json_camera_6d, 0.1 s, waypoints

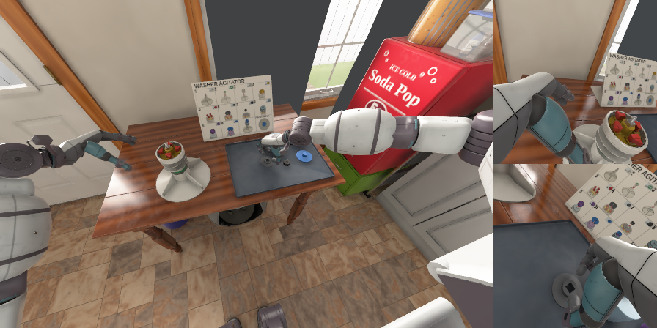R 112 -32 823, 1 63 77, -69 -55 46, 26, tips 24 26 133, 25 90 135, 9 55 93. L -432 -42 603, 67 28 69, 31 74 -60, 119, tips 21 14 152, 30 -130 154, 6 -130 154. Base. Head -17 51. Camera 1403, 0 -63 -78
{"right": {"position": [0.112, -0.032, 0.823], "rotation": [-0.722, 0.539, -0.433, -0.692, -0.554, 0.462], "gripper": 0.026, "thumb": [0.024, 0.026, 0.133], "index": [0.025, 0.090, 0.135], "middle": [0.009, 0.055, 0.093]}, "left": {"position": [-0.432, -0.042, 0.603], "rotation": [0.678, -0.609, -0.412, 0.305, 0.743, -0.596], "gripper": 0.119, "thumb": [0.021, 0.014, 0.152], "index": [0.030, -0.130, 0.154], "middle": [0.006, -0.130, 0.154]}, "base": [0.000, 0.000, 0.000], "head": [-0.303, 0.895]}

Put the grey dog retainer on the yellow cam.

{"right": {"position": [0.109, -0.013, 0.841], "rotation": [-0.723, 0.537, -0.433, -0.690, -0.556, 0.463], "gripper": 0.027, "thumb": [0.024, 0.025, 0.133], "index": [0.025, 0.090, 0.135], "middle": [0.009, 0.055, 0.093]}, "left": {"position": [-0.432, -0.042, 0.602], "rotation": [0.678, -0.609, -0.412, 0.305, 0.743, -0.596], "gripper": 0.119, "thumb": [0.021, 0.014, 0.152], "index": [0.030, -0.130, 0.154], "middle": [0.006, -0.130, 0.154]}, "base": [0.000, 0.000, 0.000], "head": [-0.287, 0.894]}
